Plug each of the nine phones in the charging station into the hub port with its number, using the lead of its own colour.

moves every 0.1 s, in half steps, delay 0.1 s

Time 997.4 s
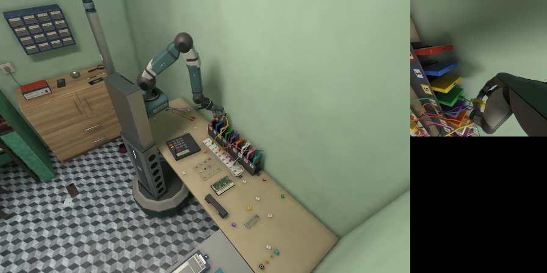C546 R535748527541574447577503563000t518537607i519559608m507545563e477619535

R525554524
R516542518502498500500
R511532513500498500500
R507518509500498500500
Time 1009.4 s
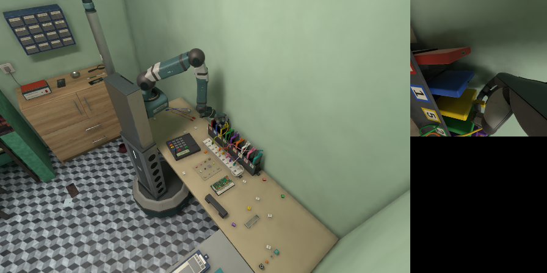C546 R542767534546574452577494564001t517536607i518558608m507545563e490639538

hold
hold
R500506498493496495500
R500506498489492491500
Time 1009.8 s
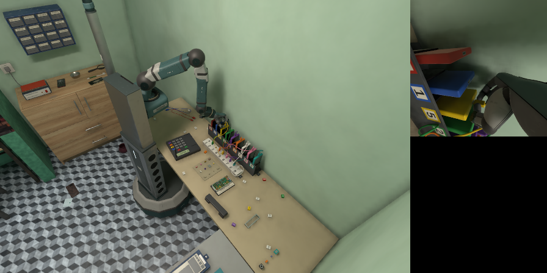C546 R542767534548573451576493565001t517536607i518558608m507545563e491639538

R500506500489492489500
R500506500489492489500
R500506500487492489500
R502506500489494489500
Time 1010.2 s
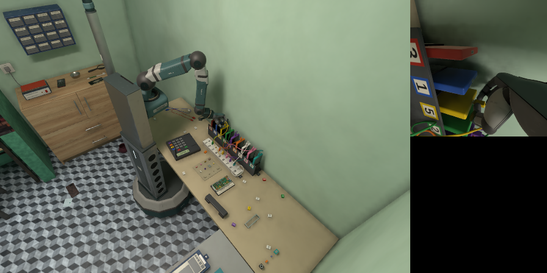C546 R542767534557563448571494570001t517536607i518558608m507545563e493644539

R502506498491496491500
R502506498493496493500
R502506500498498498500
R502506500502502504500
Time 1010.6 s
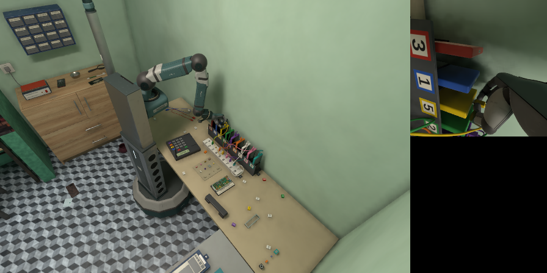C546 R542767534562557446569493572001t517536607i518558608m507545563e494646539

hold
hold
Rt504522485i505480486
R502508500498500498500t504524483i505478484
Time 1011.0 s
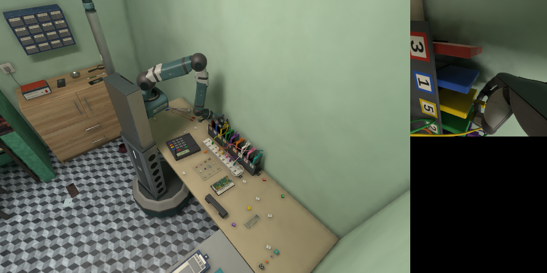C546 R542767534560559447569493572001t517536607i518558608m507545563e494646539

R502508498498500500500
R502508498502502502500
R502510500502502504500
R500510500502500504500
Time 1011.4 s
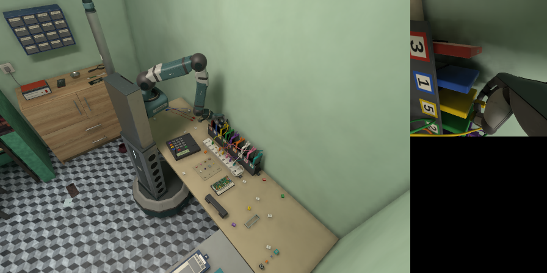C546 R542767534560560447570493571001t517536607i518558608m507545563e494646539

R500512500498500500500
R502512500496498496500
R502512500
R502508500500500502500
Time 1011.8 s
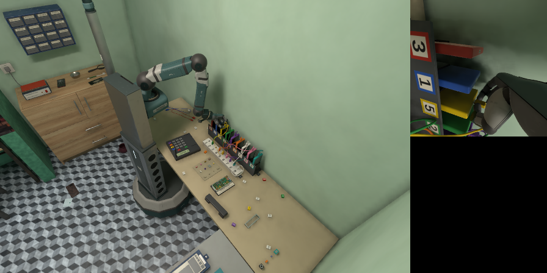C546 R542767534561559447569493572001t516536607i518558608m507545563e494646539

hold
hold
R500502500
R500496500
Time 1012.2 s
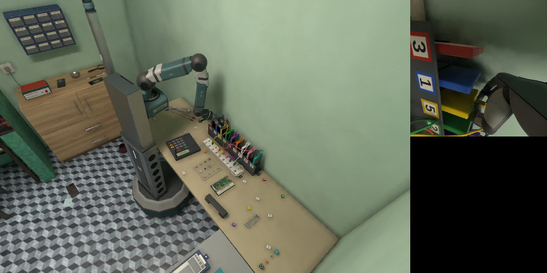C546 R542767534560560447570494572001t517536607i518558608m507545563e494646539

hold
hold
R500498500
hold
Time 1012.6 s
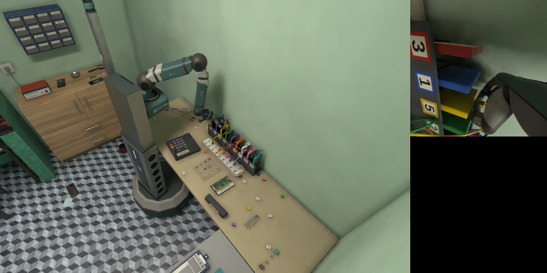C546 R542767533560560447570494572001t518536607i519558608m507545563e494646539

hold
hold
Rt503525481
Rt502520487i504483489
Rt500507496i501494497
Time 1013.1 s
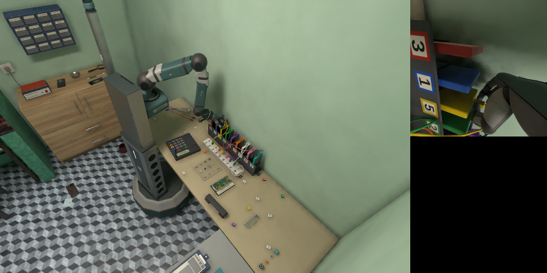C546 R542767533560559447570494572001t518536607i518557608m507545563e494646539

Rt500499500i500501500
Rt500497500i500503500
Rt500494501i499505500
Rt500494499i499506499m500499505
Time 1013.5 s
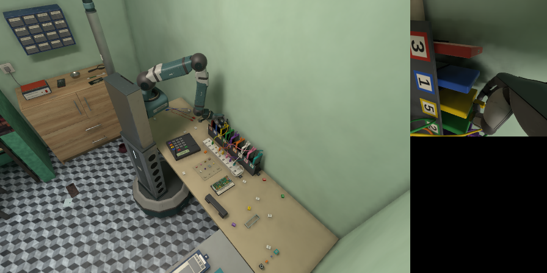C546 R542767534560559447570494572005t518533607i518560608m507545563e493646539

Rt500497499i500504500m500498507
Ri500501500m500498507
Rt500501500m500500506
Rm500500505
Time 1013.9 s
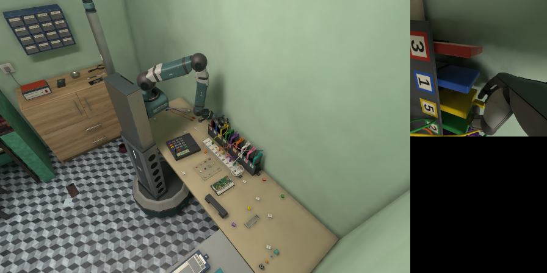C546 R542767534560560447570494572009t518530607i518564608m507543571e493646539

hold
R498498502
R494494505
R491484507
